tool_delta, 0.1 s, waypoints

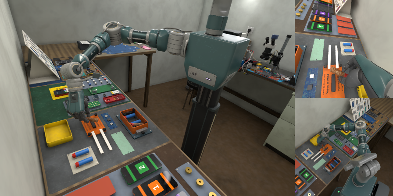R -233 516 634, 22 95 23, 4 23 -97, 5, tips 16 34 125, 16 62 125, 6 44 65, -10 42 58, -22 41 52. Base. Camera 591, 4 52 85, 100 -8 0

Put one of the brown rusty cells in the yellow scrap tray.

R455520485488502515495t501511497i501488496m500501499r500501499l501500499 B500500500
